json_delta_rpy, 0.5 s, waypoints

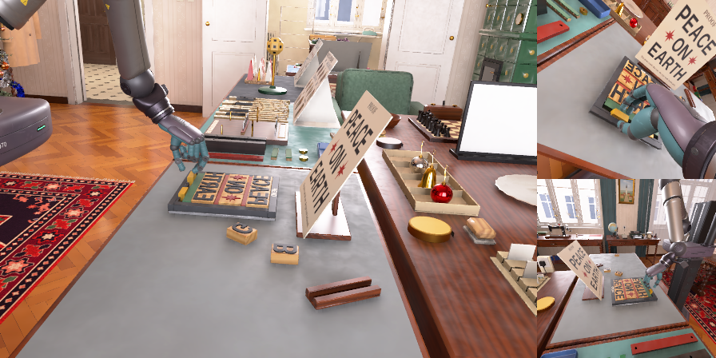R 394 308 57, 0 1 -100, 100 -2 0, 19, tips 15 30 124, 24 64 125, 6 64 125, -10 40 64, -22 40 58. Base. Camera 624 -710 434, -3 93 -36, 100 5 5

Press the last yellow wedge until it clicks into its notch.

{"arm": {"position": {"x": -8.9, "y": -0.1, "z": -11.2}, "rotation": {"roll": 0.0, "pitch": 0.5, "yaw": 0.0}, "thumb": {"thumb_x": 0.3, "thumb_y": 0.5, "thumb_z": 0.0}, "index": {"index_x": 0.0, "index_y": 0.1, "index_z": 0.0}, "middle": {"middle_x": 0.0, "middle_y": 0.1, "middle_z": 0.0}, "ring": {"ring_x": 0.0, "ring_y": -0.1, "ring_z": 0.5}, "little": {"little_x": 0.4, "little_y": -0.2, "little_z": 0.8}}, "base": {"forward": 0.0, "left": 0.1, "turn_left": 0.0}}
